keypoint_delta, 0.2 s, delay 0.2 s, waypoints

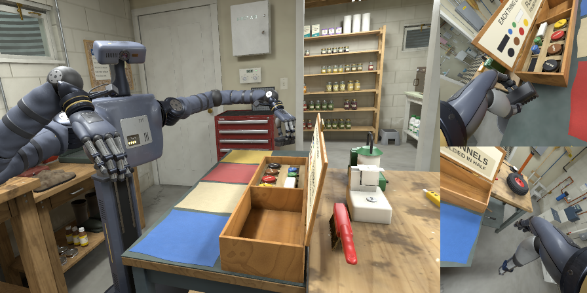R -261 185 589, 0 100 0, 78 0 -62, 96, tips 15 -12 123, 21 106 124, 4 106 125, -13 107 122, -28 104 102. L 286 297 1264, 4 99 -10, -43 11 89, 31, tips 15 -24 124, 23 -70 125, 7 -70 125, -10 -42 56, -22 -41 51. Base. Camera 432, -2 25 97, 100 7 0

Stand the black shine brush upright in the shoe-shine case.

R500500500 L498495445504498485506501522t501484496i499509498m499507498r500501501l501502502 B500500500
